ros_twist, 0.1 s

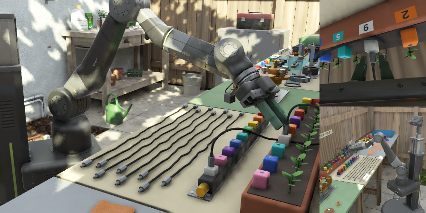R 460 -659 125, 24 -73 -64, 95 31 0, 24. Base. Camera -136 -1300 405, 38 88 -28, 92 -39 1

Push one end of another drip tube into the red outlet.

twist: {linear: {x: -0.031, y: 0.099, z: 0.106}, angular: {x: 0.15, y: -0.08, z: -0.09}}
gripper: {position: 0.024}
cmd_vel: {linear: {x: 0.000, y: 0.000}, angular: {z: 0.00}}
